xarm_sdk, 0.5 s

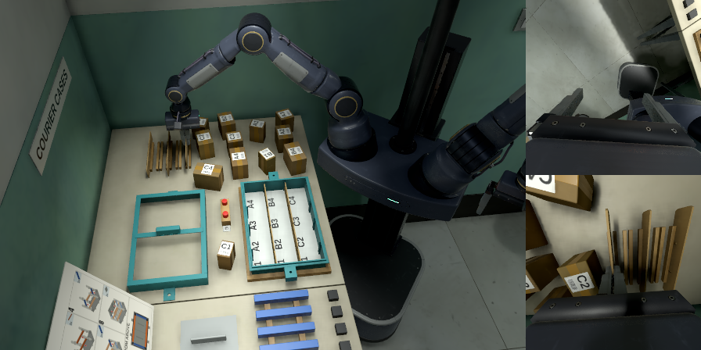R 313 -654 75, 0 0 -100, 64 -77 0, 2. L 289 332 311, 0 0 -100, 0 -100 0, 110. Base. Camera 1108 196 1135, -56 -37 -74, -55 84 0
right.set_servo_cartesian([313.2, -653.8, 74.6, 179.7, 0.0, 39.9])
right.set_gripper_position(17)
left.set_servo_cartesian([288.6, 331.5, 311.0, -179.9, 0.1, 0.0])
left.set_gripper_position(850)
base.move(0.0, 0.0, 0.0)

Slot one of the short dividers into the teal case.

right.set_servo_cartesian([343.3, -566.0, 137.8, 180.1, 0.0, 28.1])
right.set_gripper_position(1)
left.set_servo_cartesian([288.3, 331.7, 311.0, -179.9, 0.0, 0.0])
base.move(0.0, 0.2, 0.0)
